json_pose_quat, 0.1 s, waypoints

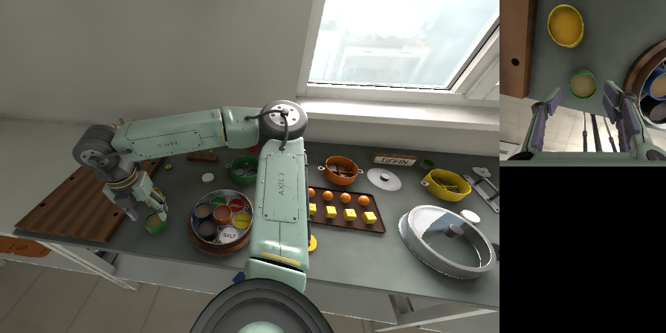R 479 344 77, 0 0 -100, 29 -96 0, 70. Base. Camera 237 12 552, 70 10 -70, 14 -99 0
{"arm": {"position": [0.479, 0.344, 0.077], "rotation": [0.001, -0.989, -0.145, -0.001], "gripper": 0.070}, "base": [0.000, 0.000, 0.000]}

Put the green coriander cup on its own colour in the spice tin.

{"arm": {"position": [0.481, 0.343, 0.053], "rotation": [0.003, -0.990, -0.141, -0.001]}}
